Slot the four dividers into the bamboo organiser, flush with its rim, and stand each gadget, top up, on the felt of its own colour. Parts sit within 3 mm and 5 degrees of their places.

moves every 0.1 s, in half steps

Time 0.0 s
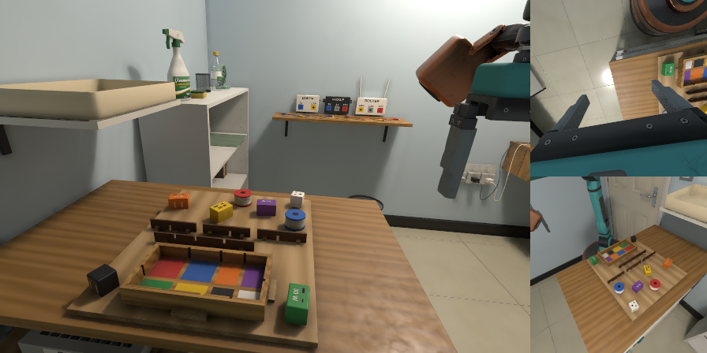C521 R564530319500600500400500509110

R498498497500500500460
R491500502500498500460
R483504508503494500460
R465512520504484499460
R445520534507474499460
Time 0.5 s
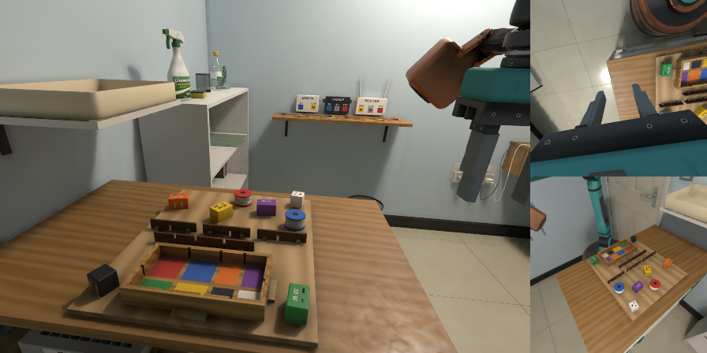C521 R561531321500600501400500504037

R421532552510464500468
R401542566514454502500
R387548577517448502500
R378552582518444503500
R375552584518442506500
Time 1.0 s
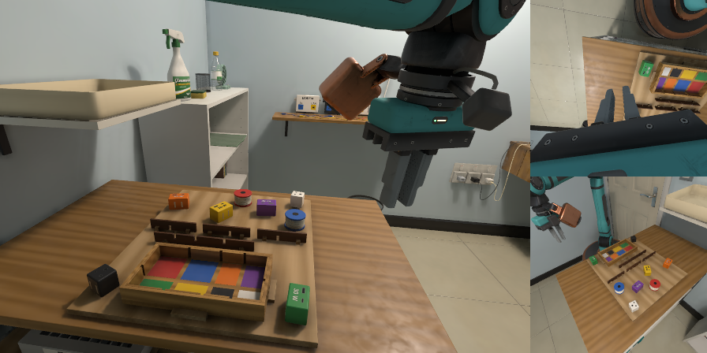C521 R540541335497599510404500470016

R372554584517440509500
R375554584517440509500
R374556585516440510500
R374554585516442510500
R374554585516442513500
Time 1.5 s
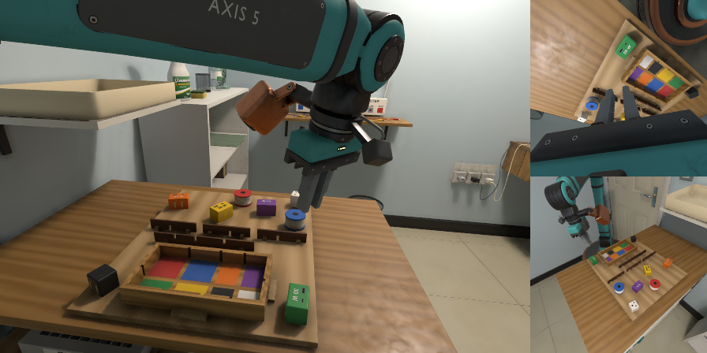C521 R515552353485597517425500434016

R374554585514442514500
R374554585512440516500
R375554584511440517500
R375554584509442518500
R380556580508444517500
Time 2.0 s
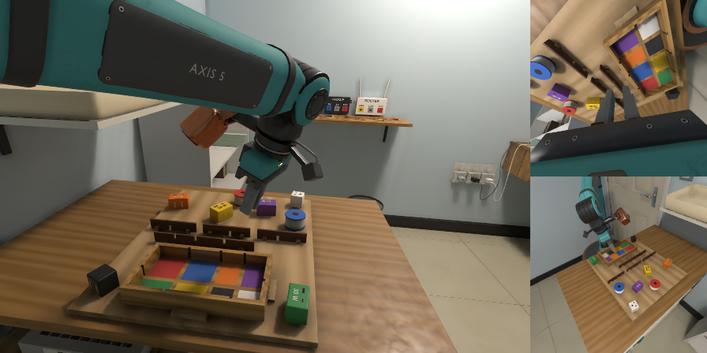C521 R490564370468594514459500409016

R386560575505448516500
R401564566504454515500
R417568556503460513500
R440566540503472510500
R463556524502482506500
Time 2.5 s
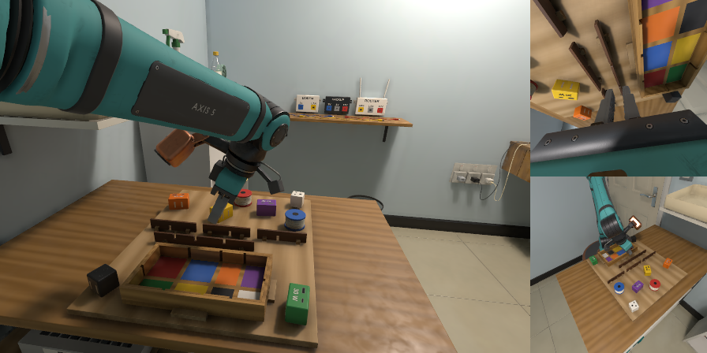C521 R472578382457590505487500401016

R483538511
hold
R497506500
hold
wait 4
R498496497
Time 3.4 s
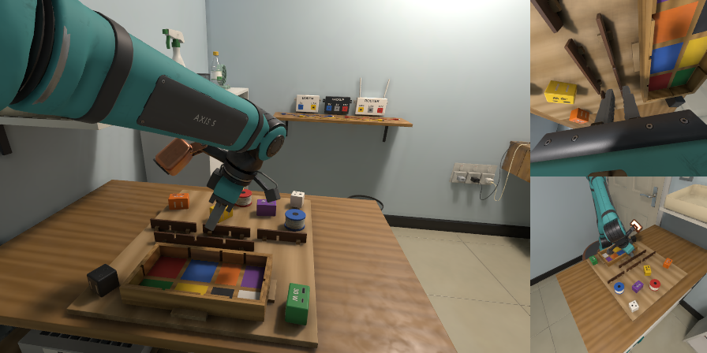C521 R470581383457590505489500401016

hold
hold
R499496498
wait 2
R499500498
R492512499
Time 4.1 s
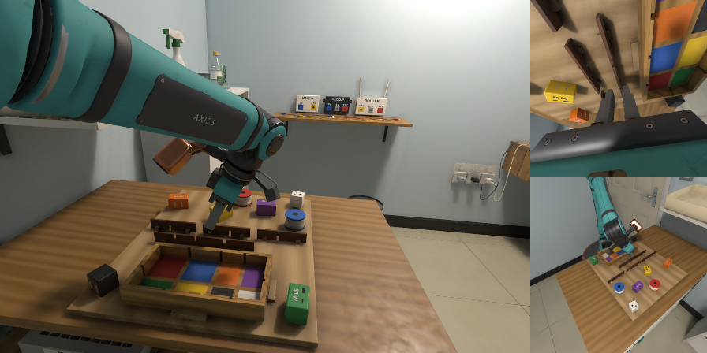C521 R470581383457590505489500401016

R484528500
R476544502
R473552501
R476550502
R479540499
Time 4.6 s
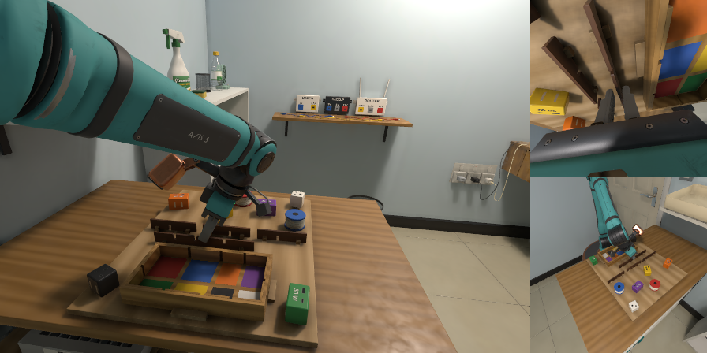C521 R466591383457590505489500401016

R484526500501500502500
R489516499
hold
hold
hold
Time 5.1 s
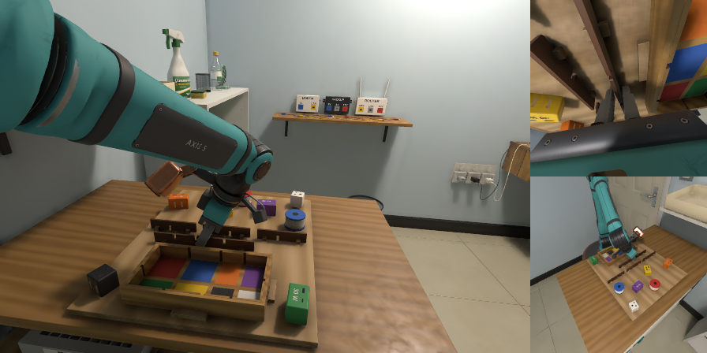C521 R464594383456590505489500401016

R499498498500500500484
hold
hold
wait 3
R499484498
R499470498
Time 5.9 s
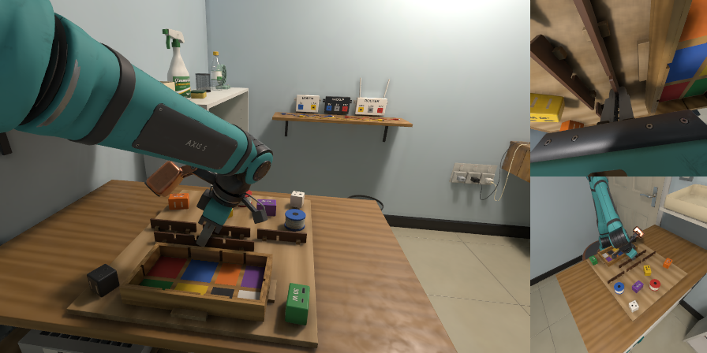C521 R464594383456590505489500401004

R500454497500506500500
R501448494500514500500
R502450486500534500500
R504458479500554500500
R506468472502570499500
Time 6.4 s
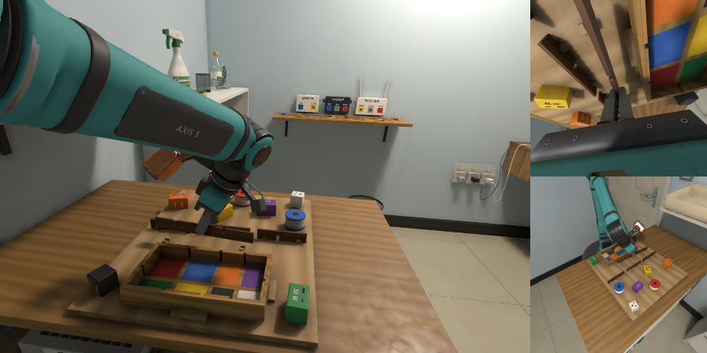C521 R465584382457590511473499404004

R506478469502578499500
R506484469502580499500
R506488469502582499500
R506490469502582499500
R508492468502582499500
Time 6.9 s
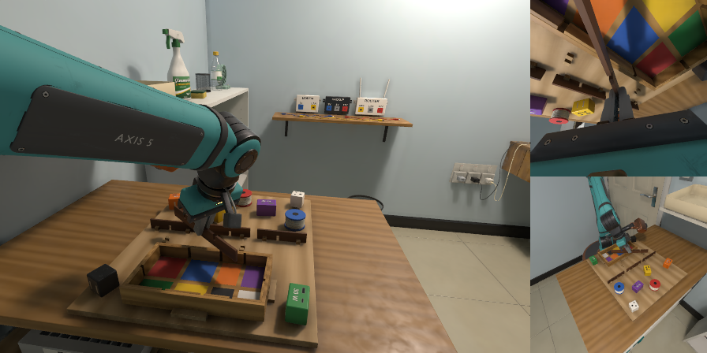C521 R466581376471590533426500433004

R508494468500582500500
R508496468500582500500
R506496469502582499500
R506498469502582499500
R506496469502584499500
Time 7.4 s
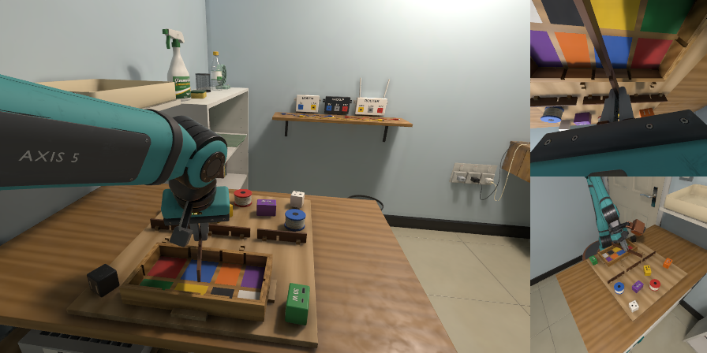C521 R468581370494590543401500486004

R508498468502584499500
R509496470502584499500
R508496468502582499500
R506498469500582500500
R506498469500582500500
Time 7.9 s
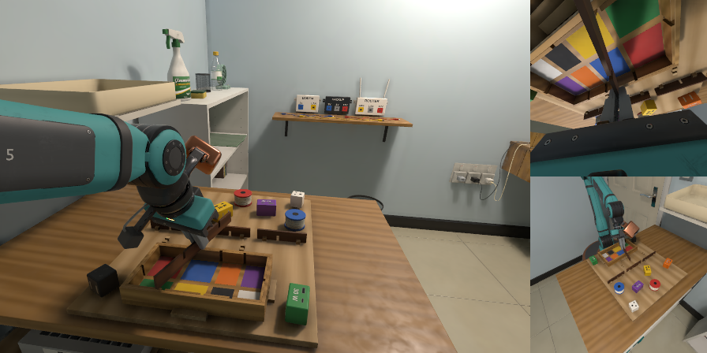C521 R469581364519590540410500543004

R509498470500584500500
R509498470500584500500
R509498470500584500500
R506498469499584498500
R508500468499584498500
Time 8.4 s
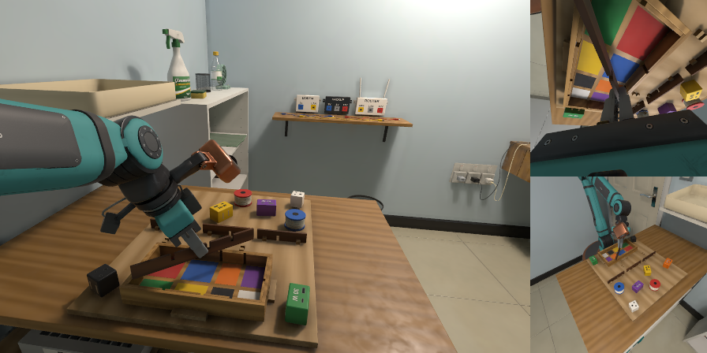C521 R471581358537590522450499586004

R508504468499582498500
R506506469500580500500
R506508472500574500500
R505510478500558500500
R503510485497540500500
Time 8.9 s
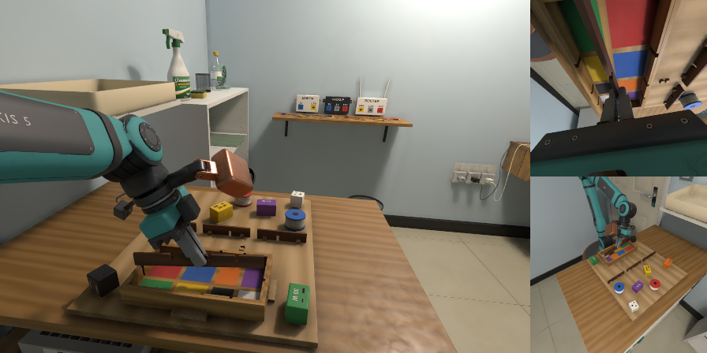C521 R473582352544590500501499600004

hold
R501504494500510500500
R500500497500504500500
hold
hold
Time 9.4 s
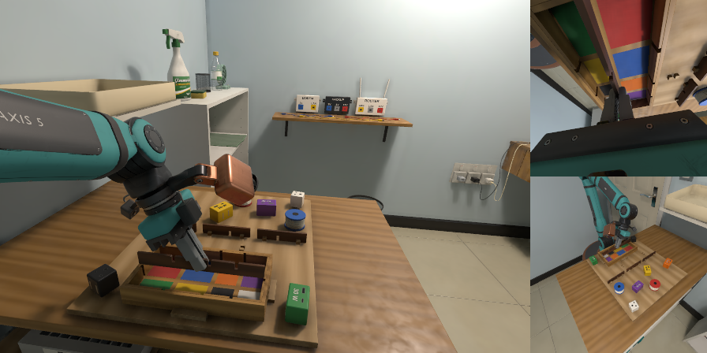C521 R473583351544590495511500599004

hold
hold
R503504498
R506508498
R506512498
R503510498
